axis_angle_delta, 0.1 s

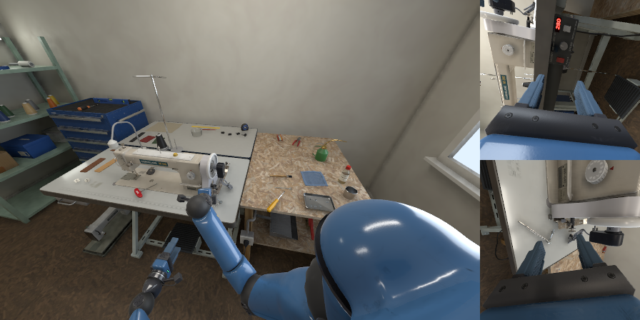R 612 -218 879, 66 -40 -64, 55 -33 77, 61. L 589 -18 700, 72 -68 -13, -9 9 -99, 58. Camera 103 -49 1446, 68 -46 -57, -56 -83 0

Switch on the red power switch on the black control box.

right position: 0.0 0.0 0.0; rotation: -0.11 -0.93 -0.36 0.1; gripper: 9.3
left position: -0.4 0.4 0.0; rotation: -0.61 -0.79 -0.09 0.4; gripper: 9.1
